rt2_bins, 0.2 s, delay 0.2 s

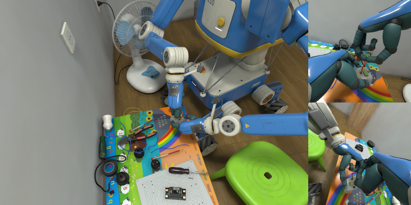R 384 168 312, -11 4 -99, 70 72 -5, 0, tips 18 40 107, 19 51 109, 6 45 63. L 387 166 263, 3 -82 -57, -100 -4 0, 26, tips 14 -18 124, 15 -73 125, 6 -45 63. Base. Camera 609 566 950, -20 -60 -77, -90 43 -11

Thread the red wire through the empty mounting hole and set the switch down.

0 128 128 127 128 128 128 255 128 128 128 128 128 128 128 128 128 128 128 128 128 128 128 227 128 128 128 128 128 128 128 128 128 128 128 128
